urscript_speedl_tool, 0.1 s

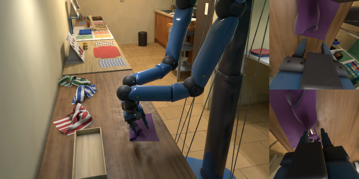R -37 685 1088, -1 100 0, -98 -1 -21, 45. L 19 664 953, 33 94 7, 92 -34 19, 55. Base. Camera 1540, -1 42 91, 100 2 0

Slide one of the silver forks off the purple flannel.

speedl(in_tool([-0.031, -0.002, -0.063, 0.00, 0.00, 0.00]), a=5) # right
rq_move(134) # right
speedl(in_tool([0.000, 0.000, 0.000, 0.00, 0.00, 0.00]), a=5) # left
rq_move(106) # left
set_base([0.000, 0.000, 0.00])
